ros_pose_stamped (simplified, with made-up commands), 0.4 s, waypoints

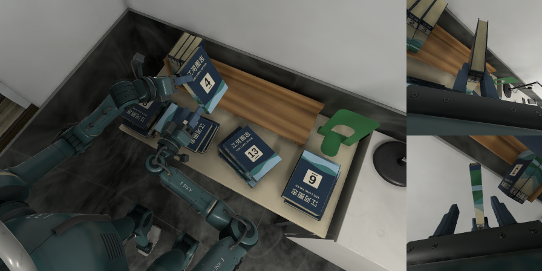R 542 -1 1017, 100 0 -5, -3 74 -67, 62. L 605 55 1080, 83 -32 -46, 1 -82 58, 22. Base. Camera 265 -249 1695, 30 24 -92, 49 -87 -7
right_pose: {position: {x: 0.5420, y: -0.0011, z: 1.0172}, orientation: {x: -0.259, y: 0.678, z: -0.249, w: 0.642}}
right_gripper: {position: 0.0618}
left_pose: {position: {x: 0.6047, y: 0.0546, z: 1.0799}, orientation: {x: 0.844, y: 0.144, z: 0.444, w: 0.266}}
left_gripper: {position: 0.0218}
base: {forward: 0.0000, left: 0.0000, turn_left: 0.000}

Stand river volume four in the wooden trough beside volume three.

right_pose: {position: {x: 0.5311, y: -0.0224, z: 1.0003}, orientation: {x: -0.439, y: 0.634, z: -0.314, w: 0.554}}
left_pose: {position: {x: 0.6571, y: 0.0810, z: 1.0775}, orientation: {x: 0.872, y: 0.043, z: 0.481, w: 0.079}}
left_gripper: {position: 0.0000}
